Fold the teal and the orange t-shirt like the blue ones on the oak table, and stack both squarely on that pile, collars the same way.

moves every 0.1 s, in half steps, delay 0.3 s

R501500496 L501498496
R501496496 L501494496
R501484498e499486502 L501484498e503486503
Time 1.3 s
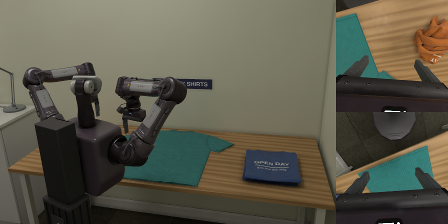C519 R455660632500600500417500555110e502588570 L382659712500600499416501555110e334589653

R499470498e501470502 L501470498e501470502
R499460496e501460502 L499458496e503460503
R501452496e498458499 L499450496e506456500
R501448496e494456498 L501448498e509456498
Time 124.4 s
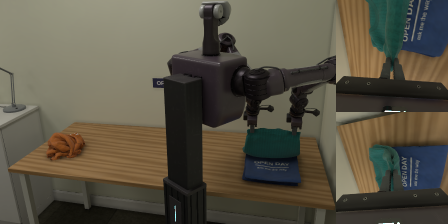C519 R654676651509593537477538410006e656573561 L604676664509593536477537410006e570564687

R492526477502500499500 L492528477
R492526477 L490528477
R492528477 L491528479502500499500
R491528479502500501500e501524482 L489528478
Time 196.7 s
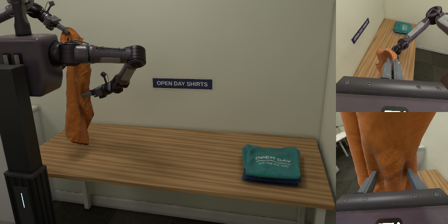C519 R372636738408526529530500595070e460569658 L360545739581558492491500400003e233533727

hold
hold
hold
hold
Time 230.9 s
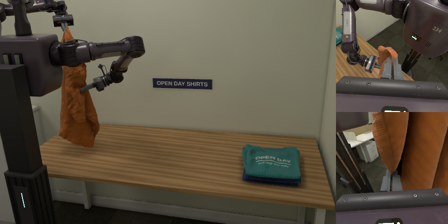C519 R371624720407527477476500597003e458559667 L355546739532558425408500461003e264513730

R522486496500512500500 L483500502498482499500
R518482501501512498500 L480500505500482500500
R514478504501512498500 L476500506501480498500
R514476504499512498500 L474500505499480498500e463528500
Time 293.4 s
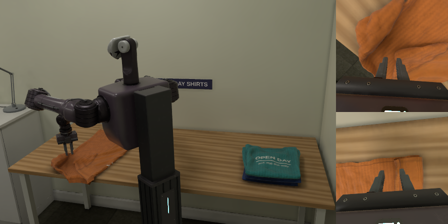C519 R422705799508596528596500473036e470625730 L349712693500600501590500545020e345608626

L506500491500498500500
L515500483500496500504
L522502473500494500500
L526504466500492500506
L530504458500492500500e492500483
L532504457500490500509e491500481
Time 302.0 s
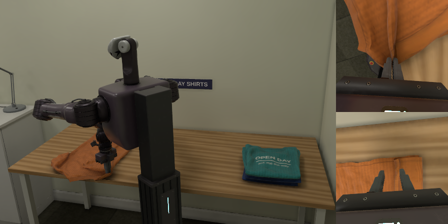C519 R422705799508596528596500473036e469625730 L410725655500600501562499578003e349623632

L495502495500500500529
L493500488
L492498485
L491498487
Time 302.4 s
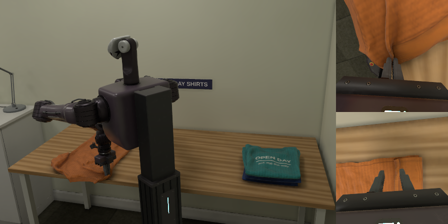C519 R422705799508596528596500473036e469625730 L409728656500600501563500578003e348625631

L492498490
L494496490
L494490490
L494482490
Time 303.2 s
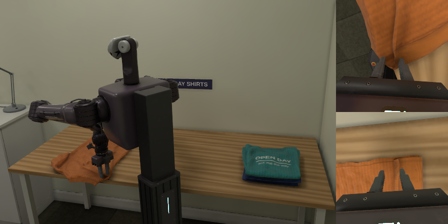C519 R422705799508596528596500473036e469625730 L406726652500600501563500578032e345623626

L495456526
L487460534500508500500
L482466537500518500500
L478476537500524500500
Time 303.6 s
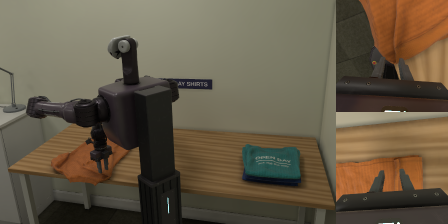C519 R422705799508596528596500473036e469625730 L405718652500600501563499578032e344617626

L478486536500522500500
L486492521500512500500
hold
L501500498
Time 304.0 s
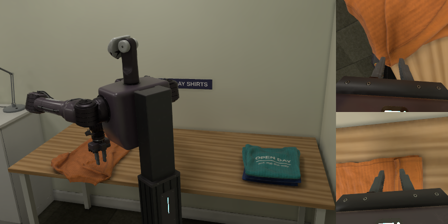C519 R422705799508596528596500473036e469625730 L401710661500600500571499570032e344611625

hold
hold
hold
L504500509500496500500
L508500523500492500500
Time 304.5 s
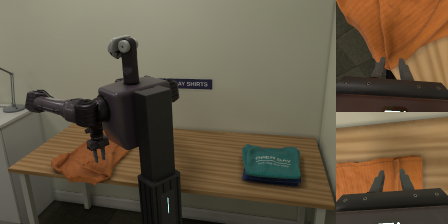C519 R422705799508596528596500473036e469625730 L400710664500600500575499566032e345610625

L515500537500486500500
L518500548500480500500
L520500557502476501500
L521502561502474501500
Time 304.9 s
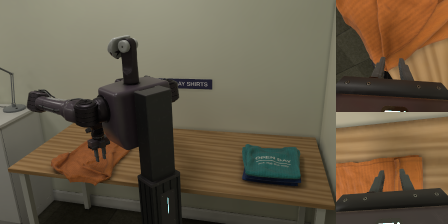C519 R422705799508596528596500473036e469625730 L401710667500600500572500570032e346611628

L522502564500474500500e539504548
L522502564500474500500
L522506564500476500500
L521512561500476500500
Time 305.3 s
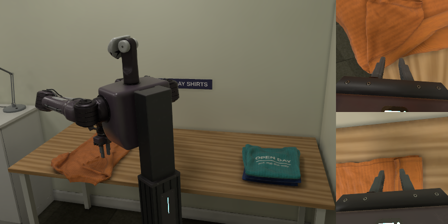C519 R422705799508596528596500473036e469625730 L405711681500600500557500582032e352613636

L521518560502474501500
L520524557502476501500
L520532551502480499500
L515538543502484499500
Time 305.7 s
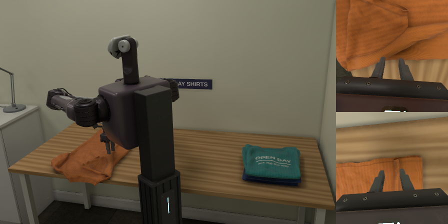C519 R422705799508596528596500473036e469624730 L410713695500600499541501591032e361615646

L509544527502490501500
L505548514
L501542504
L502528499
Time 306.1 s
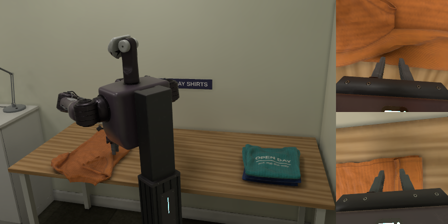C519 R422705799508596528596500473036e469624730 L414721707500600500527500596032e370621653

L503514495
L507504496
L512500495
L514498493
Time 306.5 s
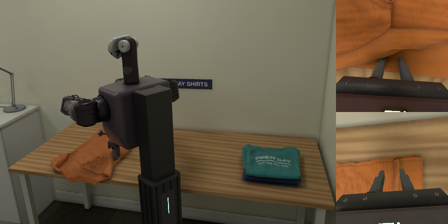C519 R422705799508596528596500473036e469624730 L414729708500600500526500596032e374627655

L517498492
L517498492
L517498492
L517500492
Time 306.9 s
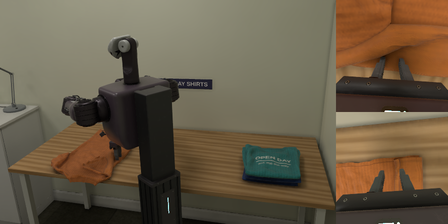C519 R422705799508596528596500473036e469624730 L417729707500600501526499596032e375627655

L517500492
L517498492
L512498493
L510496494
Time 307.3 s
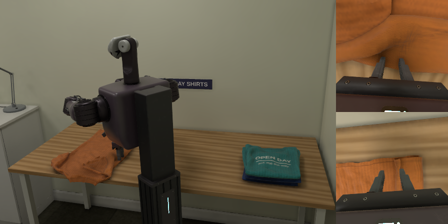C519 R422705799508596528596500473036e469624730 L421729706500600501526499596032e377628656

L505490495
L503484497
L501476498500500500500
L499468498
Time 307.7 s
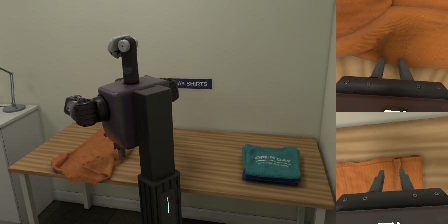C519 R422705799508596528596500473036e469624730 L423729705500600501527499596032e378628656

L497464497
L496460499
L492460500e494470500
L487464501e497464503
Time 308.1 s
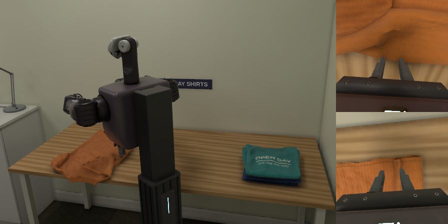C519 R422705799508596528596500473036e469624730 L423723705500600501527499596032e377626656

L492478498
hold
hold
hold
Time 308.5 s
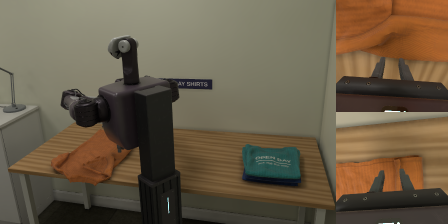C519 R422705799508596528596500473036e469625730 L422715706500600501527499596032e375619656

L488494497500506500500
L474488497500512500500
L457482497500518500500
L443478495500522500500
L435474495500526500500
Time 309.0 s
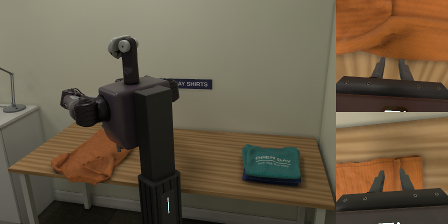C519 R422705799508596528596500473036e469625730 L421715706500600500528500596032e374618656

L431474494500528500500
L429482493500530500500
L429492495500532500503
L433498496500532500500
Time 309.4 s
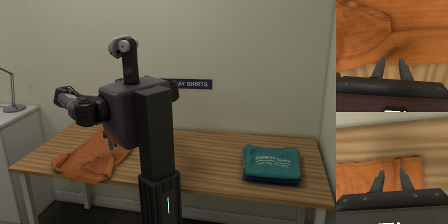C519 R422705799508596528596500473036e469625730 L409710706500600500544500590032e367613651

L433498496499530502504
L433500494499530502500e486482484
L431500496500530500500
L431498496500532500500
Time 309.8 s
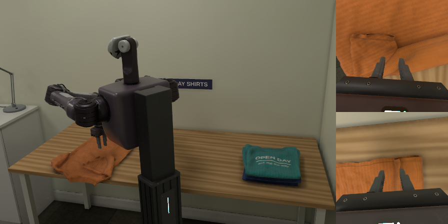C519 R422705799508596528596500473036e469625730 L393708705500600500564499577032e360609645

L431498496500532500503
L433498496500530500500
L433498496502530501500
L433498494502532501500
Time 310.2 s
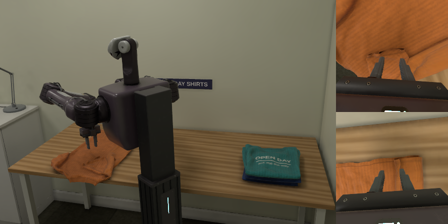C519 R422705799508596528596500473036e470625730 L378708705500600500580500559036e357605641

L433498494500532500503
L433498496500532500500
L433498496499530502500e498508499
L431500496499530502500e496516499
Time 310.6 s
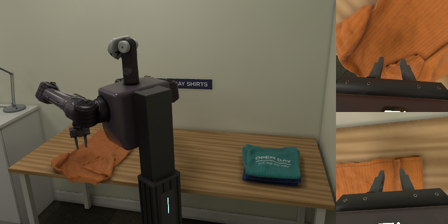C519 R422705799508596528596500473036e470625730 L363708704500600501592500538039e354603638

L431502496500530500500e496526501
L429508495500526500500e497534503
L429514495500522500500e503538511
L435516497500520500500e510544517
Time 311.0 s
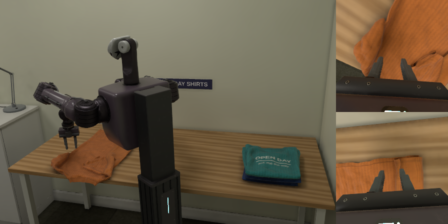C519 R422705799508596528596500473036e470625730 L348708704500600500599500516042e352604636

L440514498499516502500e516542525
L455512496499512502500e519534524
L469506498502510501500e516528517
L485504496
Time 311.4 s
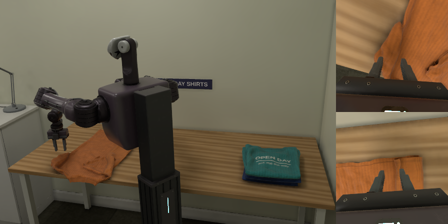C519 R422705799508596528596500473036e470625730 L332711704501600500600499498042e352611637

hold
hold
hold
hold
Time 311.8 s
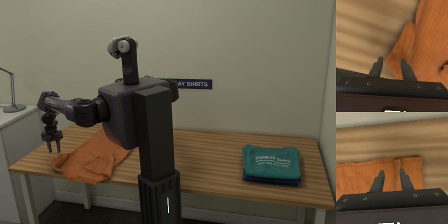C519 R422705799508596528596500473036e470625730 L324713704500600501600500490042e354616639

hold
L503498495
hold
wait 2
L503498495
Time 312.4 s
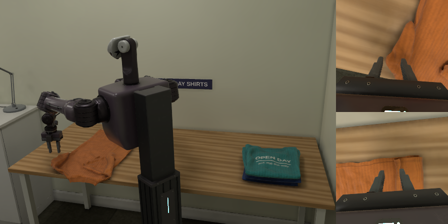C519 R422705799508596528596500473036e470625730 L324713704500600501600500490042e353616639

B501501500
L506498493
L508500492 B503502500
L510500492 B504502500
L512498495 B504503500
L514500493 B505504500
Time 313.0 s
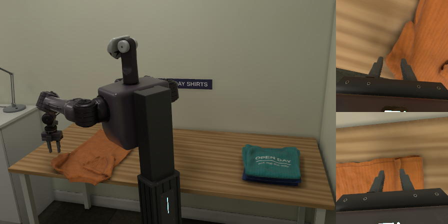C519 R422705800508596528596500473036e469625730 L324713704500600501600500490042e353615638

L515498492 B506504500
L517498490 B507504500
L519498491 B507505500
L521498491 B508506500
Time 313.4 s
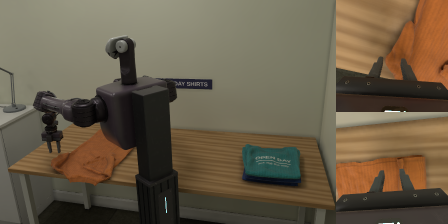C519 R419705800508596528596500473036e466625731 L324713704500600501600500490042e348614637

L522498489 B509506500
L522498489 B509507500
L525498490 B510507500
L526498488 B511508500
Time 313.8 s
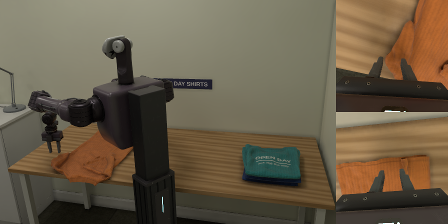C519 R415705801508596528596500473036e463625732 L325713704500600501600500491042e344614636

L526498488 B511508500
L529500491 B511508500
L530500489 B512508500
L530498487 B513509500
